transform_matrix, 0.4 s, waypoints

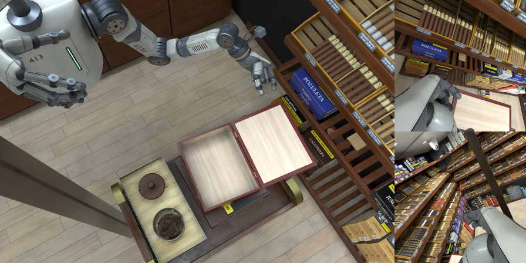R 332 58 647, 14 92 -36, 99 -14 1, 96, tips 15 -12 123, 21 106 124, 4 106 125, -13 107 122, -28 104 102. L 369 547 181, 88 -16 -45, 11 -85 52, 38, tips 15 -10 125, 15 -83 125, 6 -44 74, -10 -40 66, -21 -39 60. Camera 709 93 1102, -33 18 -93, 49 87 0
right matrix: 0.037 0.990 0.138 0.332 0.356 -0.142 0.924 0.058 0.934 0.015 -0.357 0.647; gripper: 0.096; thumb: 0.015 -0.012 0.123; index: 0.021 0.106 0.124; middle: 0.004 0.106 0.125; ring: -0.013 0.107 0.122; little: -0.028 0.104 0.102
left matrix: 0.463 0.114 0.879 0.369 0.510 -0.845 -0.159 0.547 0.725 0.522 -0.450 0.181; gripper: 0.038; thumb: 0.015 -0.010 0.125; index: 0.015 -0.083 0.125; middle: 0.006 -0.044 0.074; ring: -0.010 -0.040 0.066; little: -0.021 -0.039 0.060

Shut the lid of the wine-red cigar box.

right matrix: 0.038 0.990 0.138 0.332 0.355 -0.143 0.924 0.058 0.934 0.015 -0.357 0.647
left matrix: 0.465 0.140 0.874 0.370 0.576 -0.798 -0.178 0.562 0.672 0.586 -0.452 0.096; thumb: 0.015 -0.011 0.125; index: 0.015 -0.083 0.126; little: -0.021 -0.039 0.059
